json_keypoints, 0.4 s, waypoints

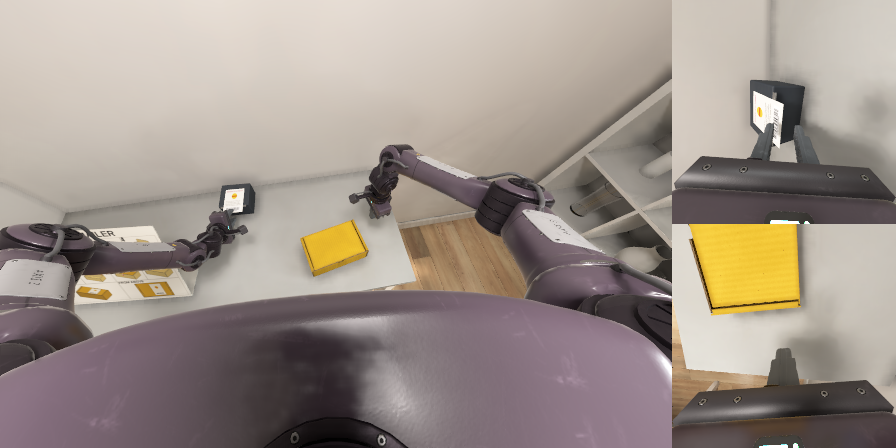R 526 -171 115, 0 0 -100, 96 30 0, 0. L 577 369 85, 82 3 -58, -58 -2 -82, 28. Base. Camera 121 -3 841, 46 -3 -89, -7 -100 0
{"right": {"points": [525.5, -171.5, 235.4, 516.0, -174.1, 115.4, 535.1, -168.2, 115.4]}, "left": {"points": [479.5, 365.1, 154.2, 563.6, 368.1, 65.3, 591.4, 369.1, 104.6]}, "base": [0.0, 0.0, 0.000]}

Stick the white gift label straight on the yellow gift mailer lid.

{"right": {"points": [525.6, -171.4, 235.1, 516.1, -174.0, 115.0, 535.2, -168.1, 115.1]}, "left": {"points": [506.0, 367.5, 152.3, 598.1, 370.9, 74.7, 609.8, 371.3, 91.2]}, "base": [-0.1, 0.0, 0.000]}
